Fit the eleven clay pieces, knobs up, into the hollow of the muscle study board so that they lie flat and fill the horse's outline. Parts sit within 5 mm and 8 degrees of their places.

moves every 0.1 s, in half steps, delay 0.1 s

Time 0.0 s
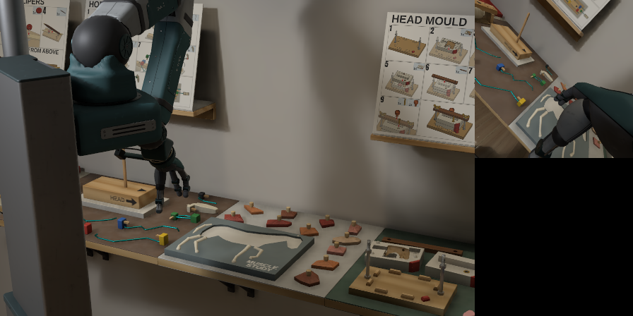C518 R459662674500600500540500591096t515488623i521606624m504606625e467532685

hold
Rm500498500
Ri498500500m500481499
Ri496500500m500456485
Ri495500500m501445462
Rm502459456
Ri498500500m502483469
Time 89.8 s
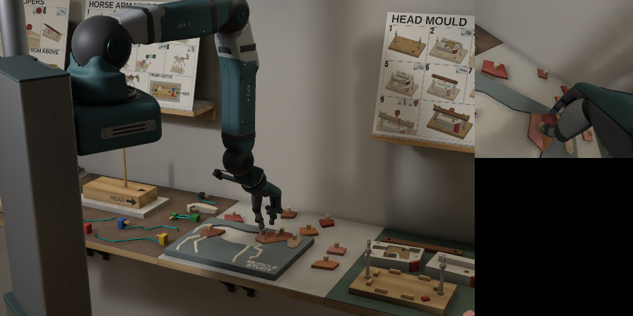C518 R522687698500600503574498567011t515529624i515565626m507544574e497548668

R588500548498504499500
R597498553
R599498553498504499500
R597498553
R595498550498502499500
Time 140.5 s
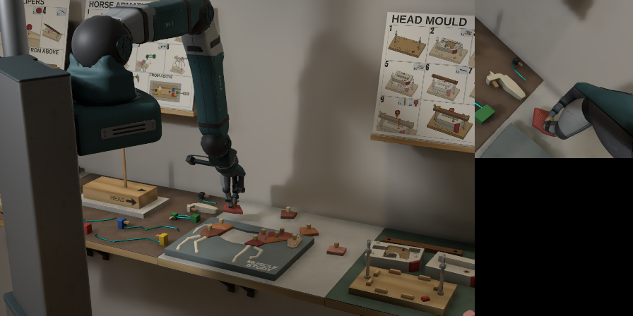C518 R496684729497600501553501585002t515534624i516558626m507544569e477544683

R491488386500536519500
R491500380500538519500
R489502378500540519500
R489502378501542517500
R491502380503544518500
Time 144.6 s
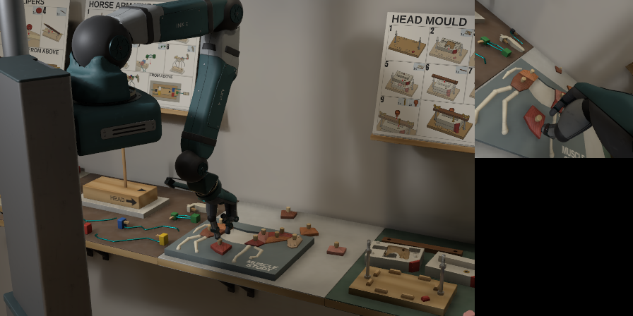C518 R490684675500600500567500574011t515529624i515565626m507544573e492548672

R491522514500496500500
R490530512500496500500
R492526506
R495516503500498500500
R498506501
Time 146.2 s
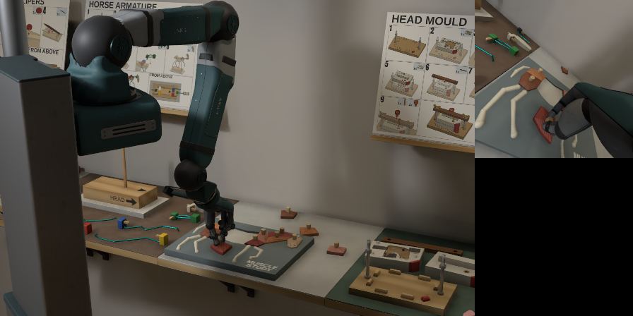C518 R488690678500600500565500576002t515534624i516558626m507544570e490554674

hold
Rt500504499m500500499
hold
R500496500
R500488500
R501482502
R502480507
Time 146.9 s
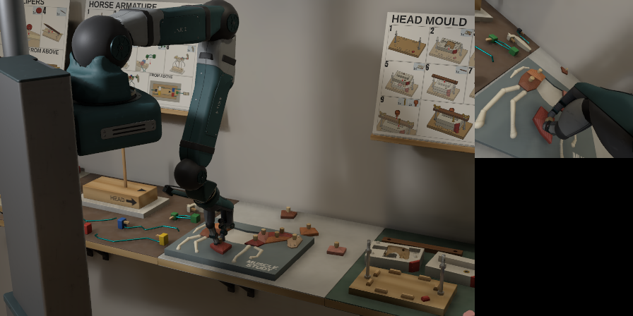C518 R488689678500600500565500576002t515534624i516558626m507544569e490552674

R506484523500496500500
R514492550500492500500
R520498573500490500500
R522498584500490500500
R520498573500490500500
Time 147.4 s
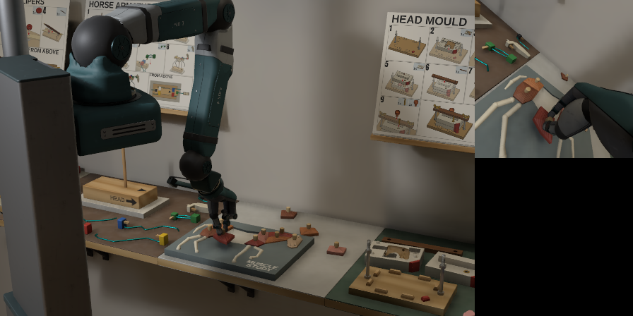C518 R491686689500600500561500579002t515534624i516558626m507544569e486547677

R511502547
R505504525
R501504509
R499504502
R498504499
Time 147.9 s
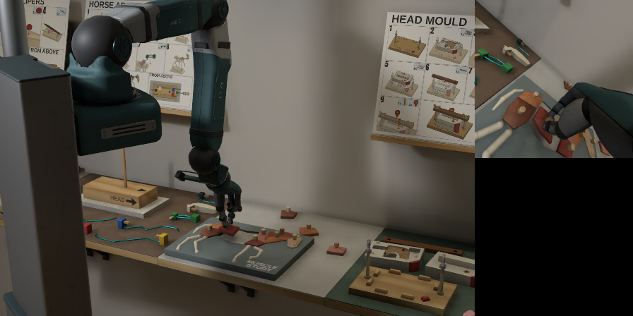C518 R494687698500600500558500582002t515534624i516558626m507544569e484547679

R498504499
hold
hold
hold
R501504498504502499500
R502508499506506500500
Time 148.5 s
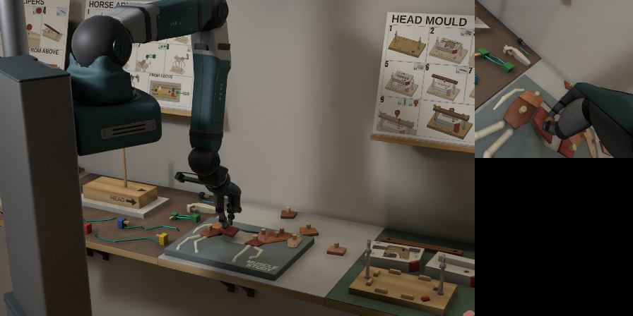C518 R493688698500600500558500581002t515534624i516558626m507544569e484548679

R502510499506504500500
R500512500
R500512500
R500510500500500500500
R500506500
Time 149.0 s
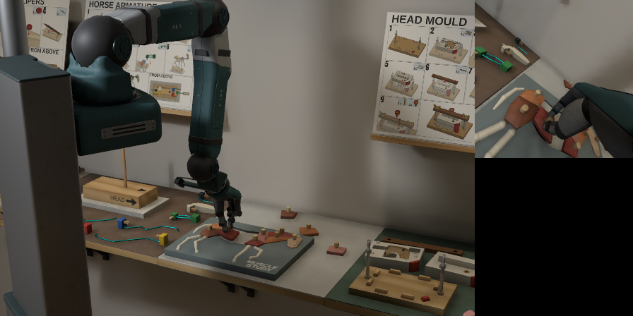C518 R494691698501600504560497580002t515534624i516558626m507544569e484552679

R499504498
hold
R496502499
hold
R496500499
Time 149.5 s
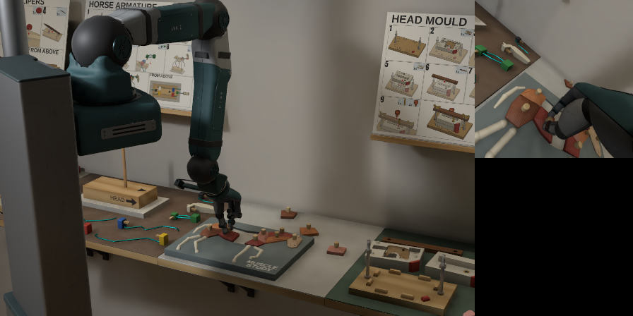C518 R493692698500600504560497580002t515534624i516558626m507544569e484552679

R498502499
hold
R500502500
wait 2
Rt501502499i500498499
Rt500499500i500500501
Rt500498500i500502500
Rt500496500i500504500
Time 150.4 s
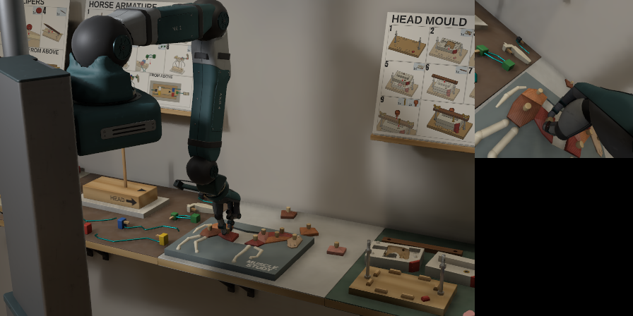C518 R493692698500600504560497580003t515533624i516559626m507544568e484553679

Rt500494500i499507499m500500502
Rt500497500m500499503
Rm500499503
Ri500501500m499500502
Rm499500502
R500498500m500500502
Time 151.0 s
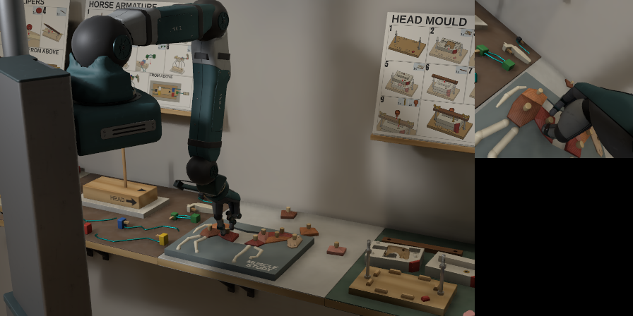C518 R493692698500600504560497580010t515529624i515565626m506543572e484553679

R500494500m500500502
R500486500
R504476499
R511468497500502500500
R533472489500508500500
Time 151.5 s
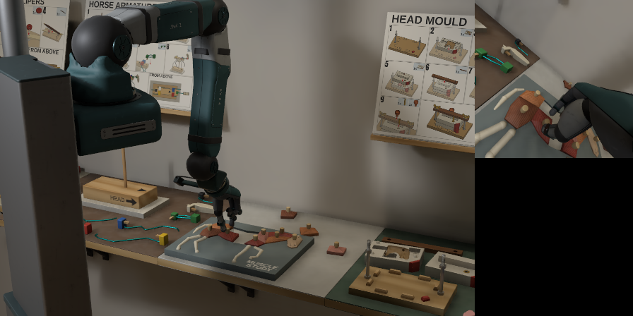C518 R494688698501600504560497580010t515529624i516565626m506543574e485548678

R565484480498516499500
R592496472498522501500
R608500468498526501500
R616500464498526499500
R621498462498524499500
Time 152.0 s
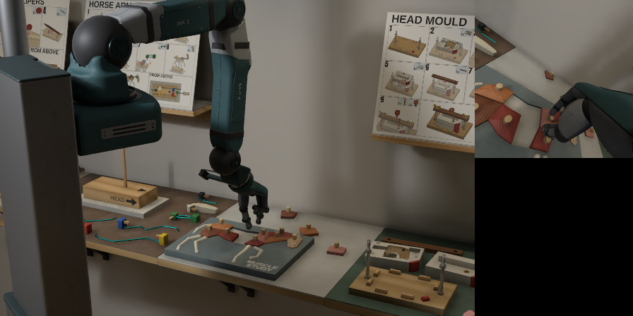C518 R516686692500600502574498567010t515529624i516565626m506543574e497546668

R621498460498524499500
R623498460498522499500
R623500460498522499500
R621500460498520499500
R614500462498518499500
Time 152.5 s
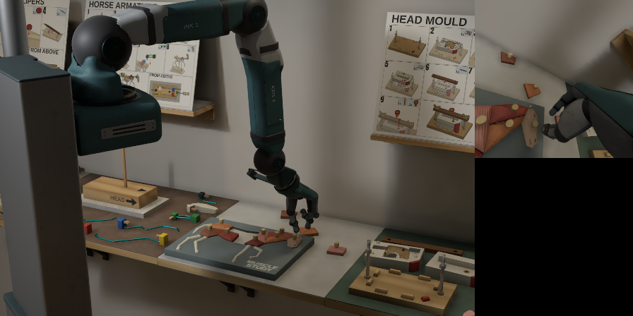C518 R544686683500600501585500553010t515529624i516565626m506543574e506547656

R603500465498514499500
R580502472498510499500
R548508481500506500500
R522512490501504498500
R507512496
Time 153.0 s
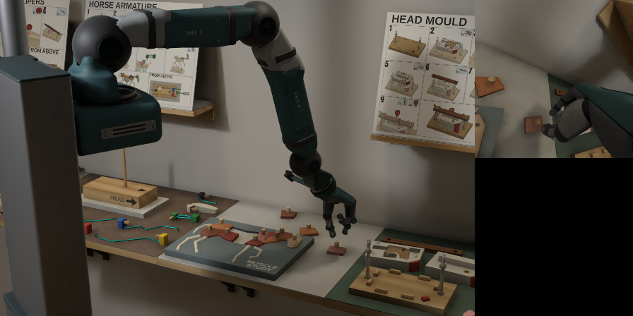C518 R564687677500600500590501544010t515529624i516565626m506543574e511552647

hold
R501504498
R500502500
R500502500
hold
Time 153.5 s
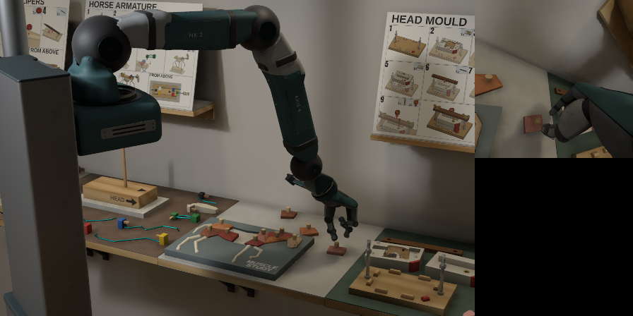C518 R565689676500600500590500544010t515529624i516565626m506543574e512554647

hold
R497504503
R493512508500498500500
R492524512
R492530512500496500500
R496526507
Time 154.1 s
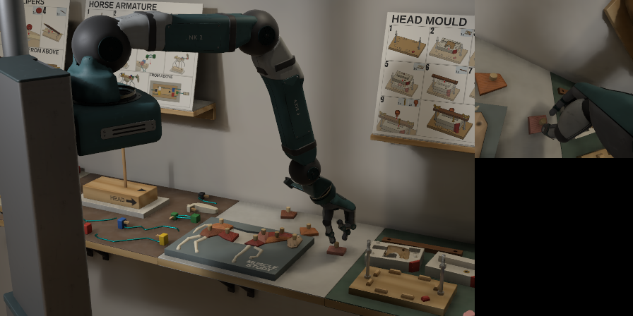C518 R563693679500600500589500545010t515529624i516565626m506543574e511558648

R497516503
hold
hold
R500502500t500504500i500495500
hold
Rt500504500i500494500
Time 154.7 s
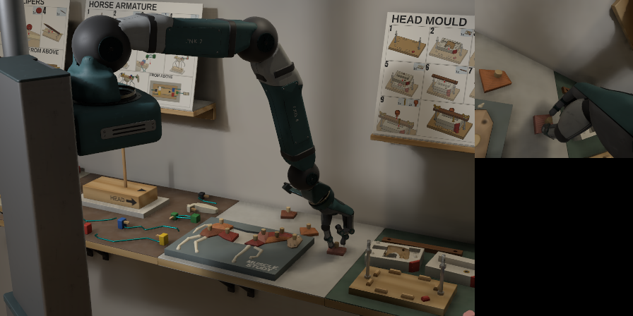C518 R563695679500600500589500546007t515531624i516563626m506543574e511560648

Rt500504500i500496500
Rt500501500i500497499
Rt501503499i501495498m500500498
Rm500500497
Rt501504499m500500497
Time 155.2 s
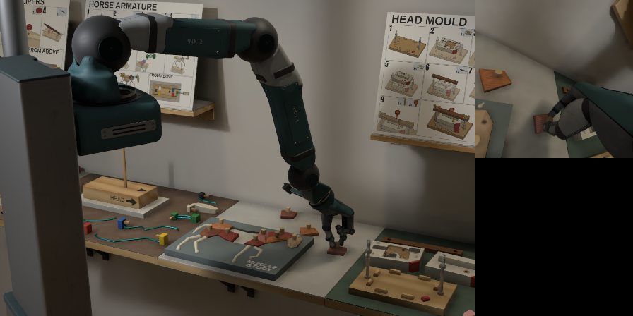C518 R563695679500600500589500546002t515533624i516557625m506543573e511560648

Rt500504499i500497500m500500497
Rm500500497
hold
hold
R500494500
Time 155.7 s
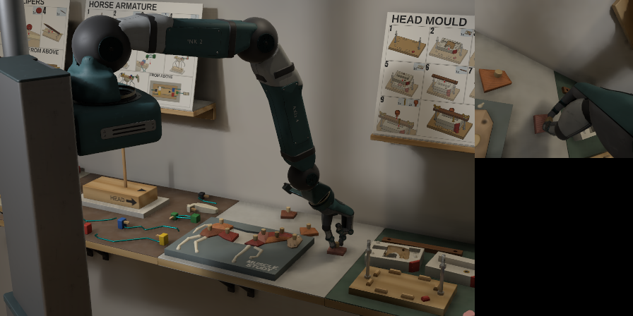C518 R563695679500600500589500546002t515534624i516557626m506544569e511560648

R498484499
R494462500495496503500
R484444504491488503500
R458442506476468509500
R432450511462448514500
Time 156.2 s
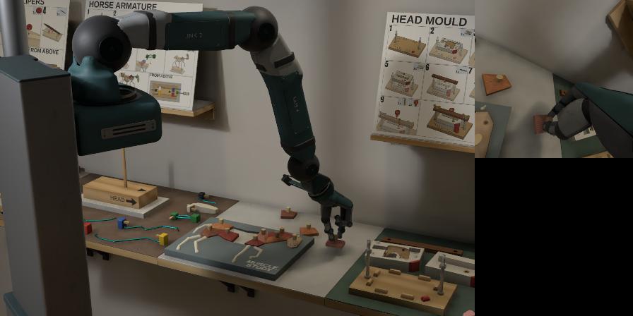C518 R560687679499600495586503551002t515534624i516557626m506544569e510549650

R408470514454428519500
R393488515449416524500
R387500514450408527500
R383502512453402530500
R381504512459400531500
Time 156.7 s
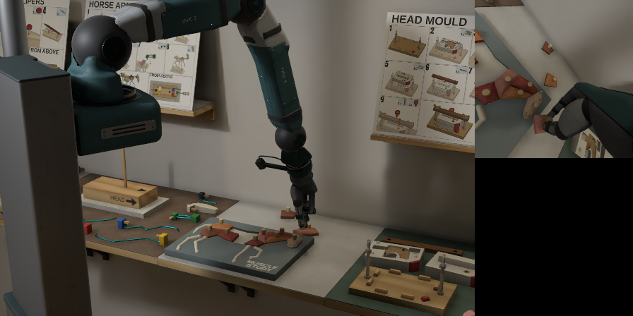C518 R539681680499591458540539583002t515534624i516557626m506544569e504540658

R380504509462398534500
R379504507465396538500
R380502503469394541500
R382500502472394544500
R385502498473396546500
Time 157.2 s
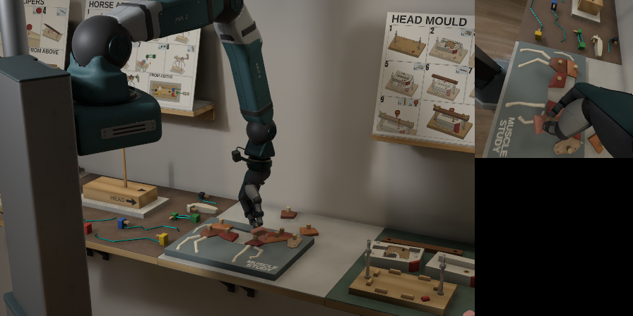C518 R506681681527576441444562554002t515534624i516557626m506544569e488543675

R399508496476406545500
R416518495481420542500
R443528495487446529500
R470534497493472517500
R490528497496490507500
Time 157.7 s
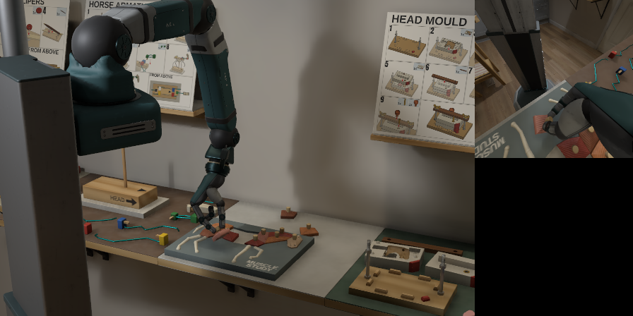C518 R484685682539578452409541493002t515534624i516557626m506544569e475553685

R501518498
R506510495
R507506490500504500500
R510504486500506500500
R512504487
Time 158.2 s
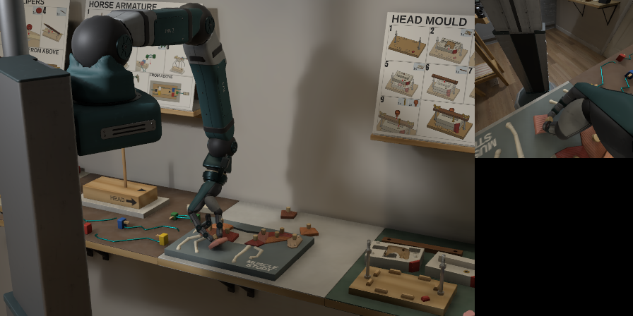C518 R485689680538578451408539491002t515534624i516557626m506544569e477556684

R510506488502504501500
R507506490500504500500t500503499i500498499
R504506493t500502500i500499500
R502504499500502500500t500497500i499506500m500500501
R500500500t500492501i499510501m500500502
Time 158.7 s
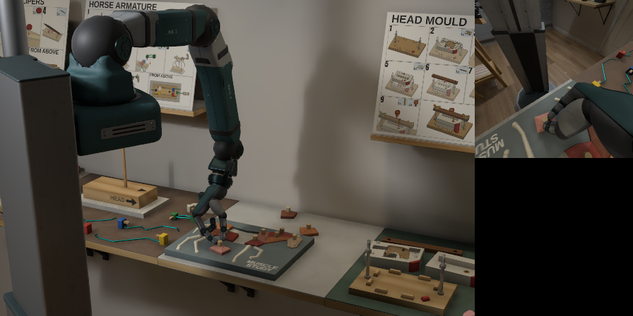C518 R487690678536579450408539494000t515535624i516556625m506544569e479557682

R500496500t500495500i499509500m500499503
R501490498i499508500m500499503
R500482500m500500502
R500470500501504496500i500501500m500501502
R500464500503512490500i500499500
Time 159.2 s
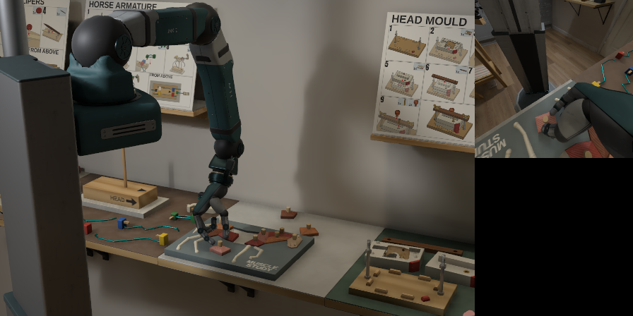C518 R487688678536579450408539495010t515529624i515566625m506543573e479553682

R502472499509530478500
R502488499516550463500m500500501
R505498497524572455500
R507500498531586453500
R510498495537596455500
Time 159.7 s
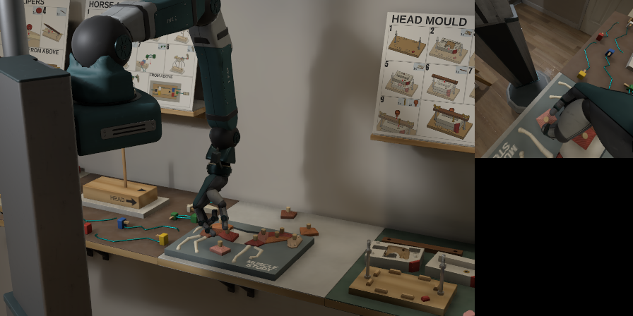C518 R488683678536575445429560537010t515529624i515565625m506543574e480540680

R511496493543602461500
R511496493547602468500
R509496490552602474500
R507496490558602480500
R509496486563598486500
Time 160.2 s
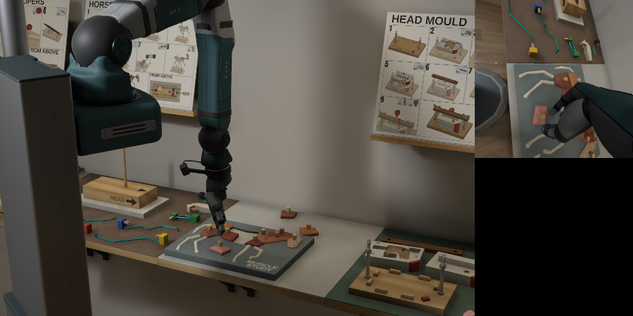C518 R489683676511589456510543590010t515529624i515565625m506543574e486535675

R507496485561586492500
R505498485556572496500
R504502489540548498500
R502506492523526499500
R501508496511510499500
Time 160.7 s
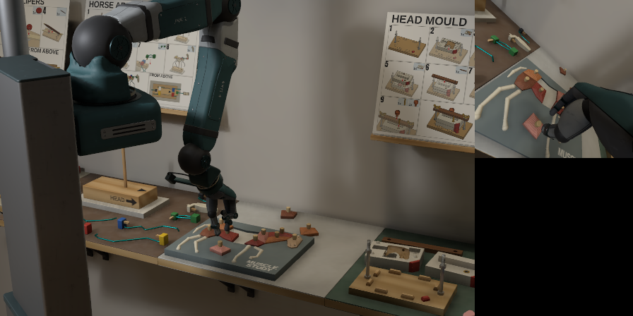C518 R490682675500600497566502575010t515529624i515565625m506543574e492546672

R501508498
R501508498500500500500
hold
R500502500
hold
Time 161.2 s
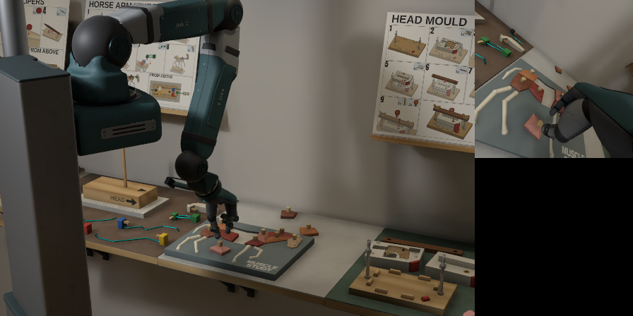C518 R490684675500600500568500574010t515529624i515565625m506543574e493548672

hold
R496506499
R492512498
R492522500500498500500
R495530503
R498526501
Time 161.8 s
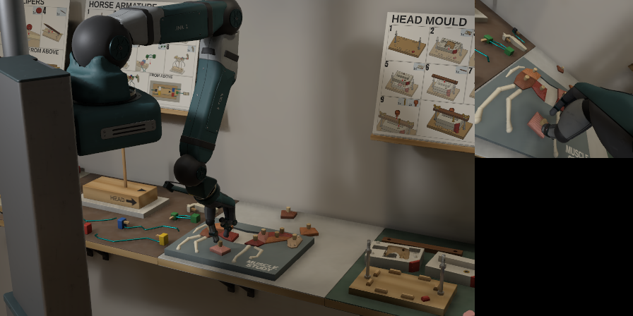C518 R489688675500600500567500574010t515529624i515565625m506543574e492552673

R498516501t500504500i500496500
R498508499
Ri500496500
Rt500503500i500496500
Rt500503500i500496500
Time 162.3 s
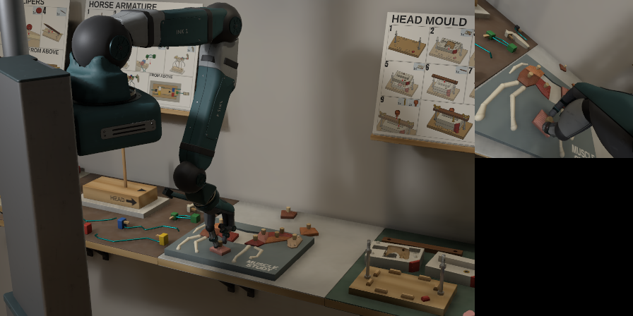C518 R488691675500600500567500574004t515533624i515561625m506543574e492555673

Rt500502500i500498500m500500499
Rt500503499i500497499m500500497
Rt500504499i500496499
Rm500500497
Rm500500497
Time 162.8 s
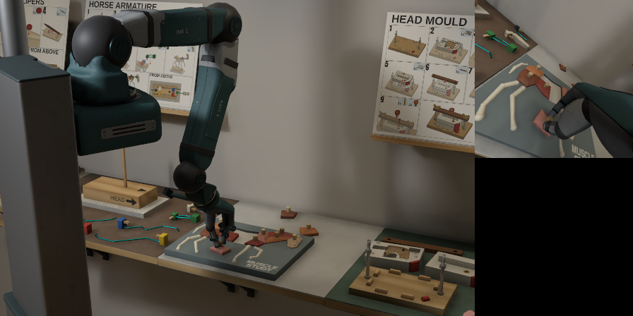C518 R488691675500600500567500574001t515535624i516559625m507544571e492555673

Rm500500497
hold
hold
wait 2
R500492500
R501482502
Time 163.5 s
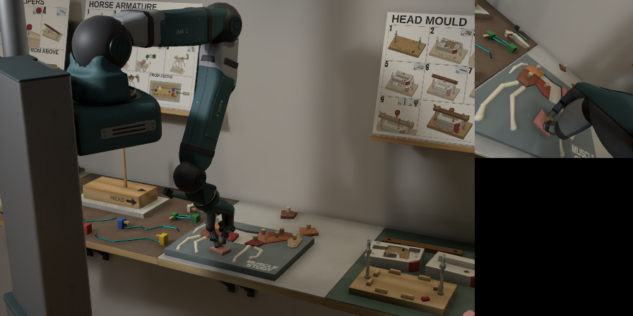C518 R488690675500600500567500574001t515535624i516558625m507544569e492554673

R503466505
R503454511500498500500
R510462535500494500500
R521478563498490499500
R529490590498486499500
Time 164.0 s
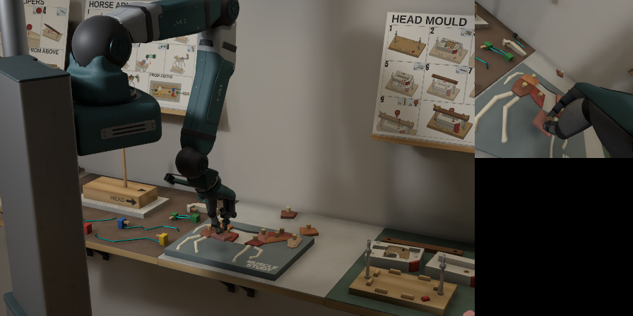C518 R491682682500600500564500577001t515535624i516558625m507544569e489544674

R532496606498486499500
R530506606499486498500
R526514592501488498500
R517522562
R511526533500498500500
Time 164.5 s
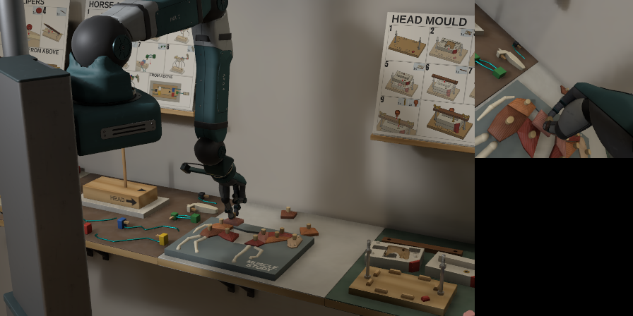C518 R498684705502600499556500583001t515535624i516558625m507544569e484543679

R505522512500498500500
R499512504
R498506499
hold
hold
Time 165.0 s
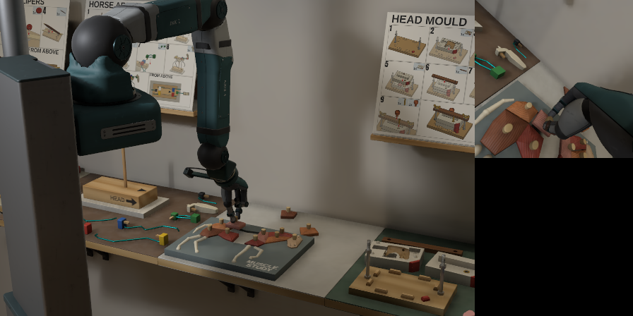C518 R498688707502600499555500584001t515535624i516558625m507544569e483547679

R500500500
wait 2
R502502499501506502500
R502504499503510505500
R502506499503510505500
R502506499503506505500
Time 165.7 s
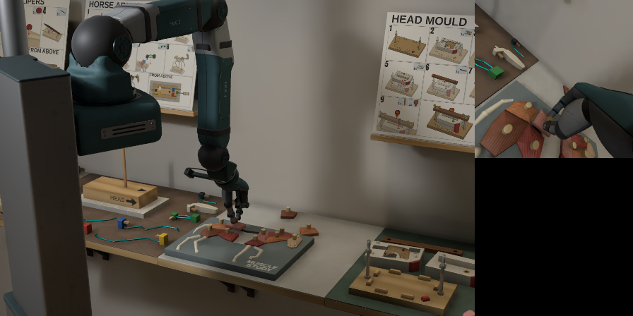C518 R499688707499600500558501581001t515535624i516558625m507544569e484548679

R502508501501504502500t501503499
R500510500
R500512500
R500510500
R500508500
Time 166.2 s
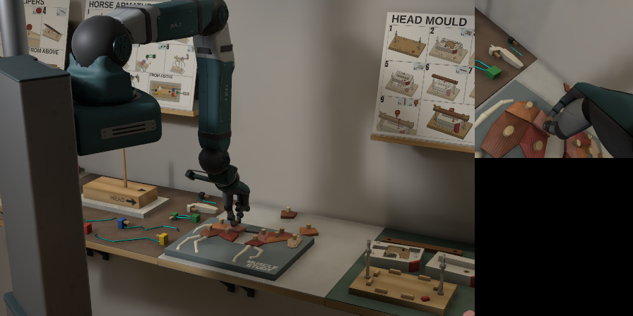C518 R499691707498600501560501580001t515535624i516558625m507544569e484550679

R500504500
R500502500
R499502502
hold
R500502500
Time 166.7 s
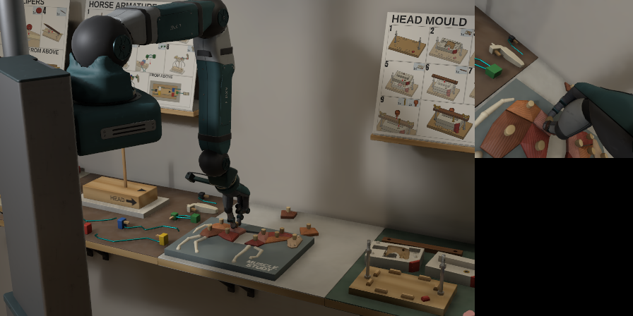C518 R499692707498600501560501580001t515535624i516558625m507544569e484551679

R500502500
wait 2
Rt501502500i500499500
Rt500501500i500501500
Rt500498500i500502500
Rt500496500i500504500
Rt500496500i499504500
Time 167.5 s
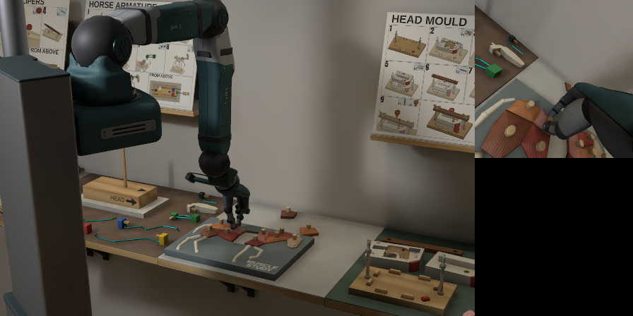C518 R499692707498600501560501580004t515533624i516560625m507544569e484551679

Ri499504500m500500501
Rm500500502
Rt500499500i500502500m500499503
Rm500499503
R500498500m500500502
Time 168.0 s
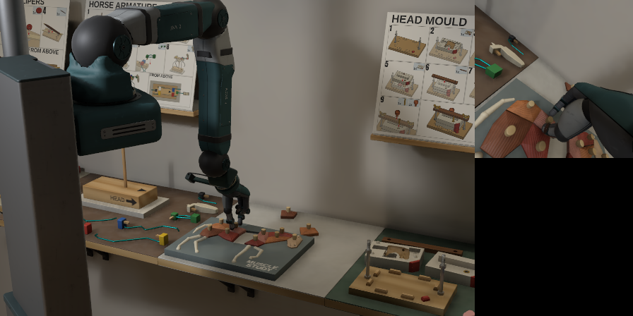C518 R499692707498600501560501580009t515530624i515564625m507543571e484551679

R500494500m500500502
R500486500
R504478501m499501502
R510476507
R527480521
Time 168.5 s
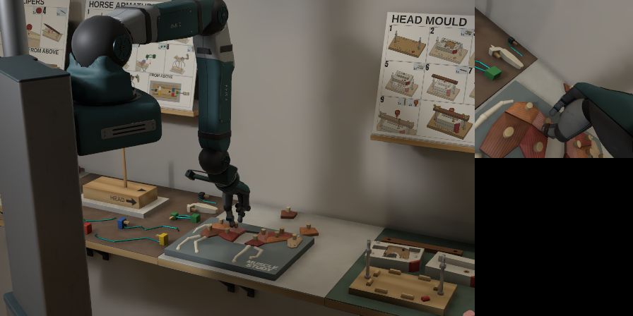C518 R499690707498600501560501580010t515529624i515565625m506543574e484549679

R550490541500502500500
R572498558500504500500
R588500569501504498500
R597500574501504498500
R599498574499504498500
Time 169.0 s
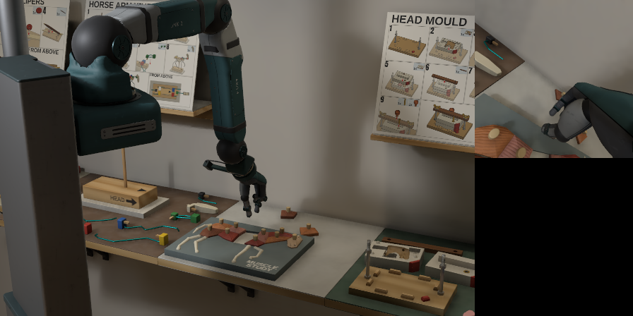C518 R515687721499600501562500578010t515529624i515565625m506544574e487551677

R593498570
R583498563501502498500
R564500549
R539502529
R519502512
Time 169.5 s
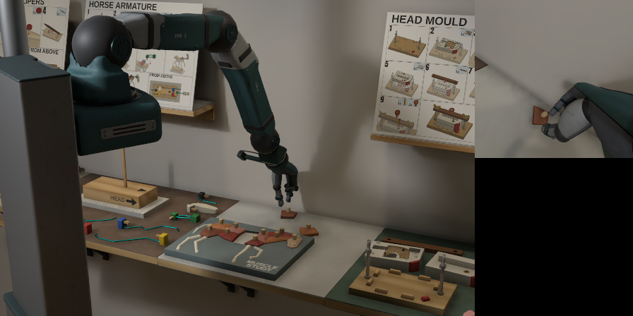C518 R536687737499600500564501577010t515529624i515565625m506544574e489562675

R507504504
R502506501
R501506498
R499504498500500500500
hold
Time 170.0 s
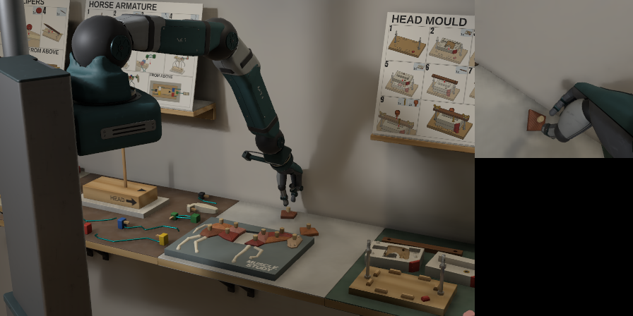C518 R537689738500600500564500577010t515529624i515565625m506544574e489564675

R500500500
hold
hold
R502504507
R502512513
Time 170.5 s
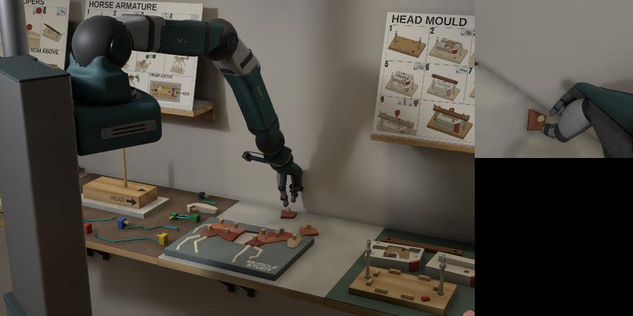C518 R538689738500600500564500577010t515529624i515565625m506544574e489564675

R498522514500498500500
R495530509
R496526505
R498516501
R498506499
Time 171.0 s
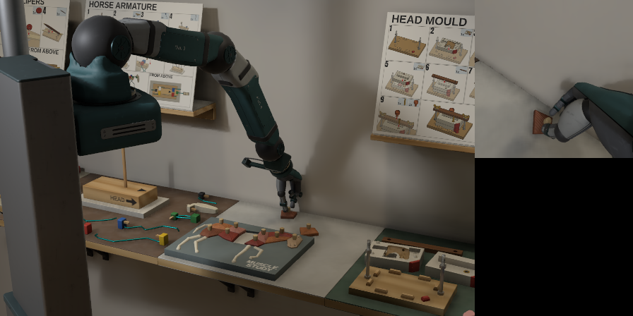C518 R537695740500600500563501577010t515529624i515565625m506544574e488572674

hold
R500500500
Rt500504500i500495500
hold
R500500500t500504500i500495500
Ri500498500
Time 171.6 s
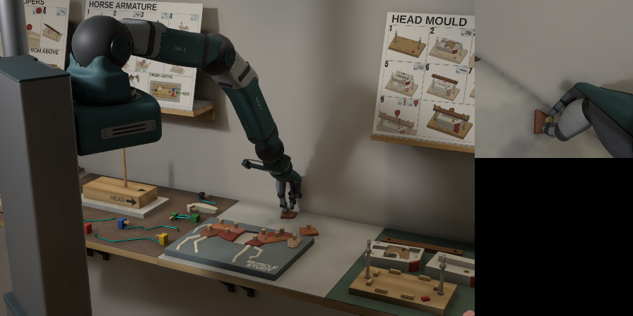C518 R537695740500600500563500577005t515532624i515561626m506544575e488572674

Rt501503499i501496499m500500498
Rt501503499i501495499m500500497
Rt500503499m500500497
R500500500i500497499m500500497
Rm500500497
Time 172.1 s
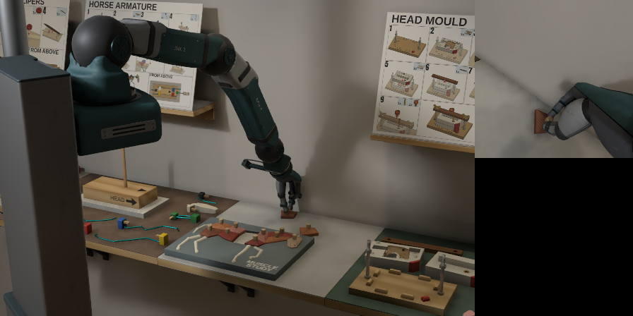C518 R537695740500600500563500577002t515534624i516558625m506544572e488572674

Rt500504499
hold
R500498500
R500494500
R500484500
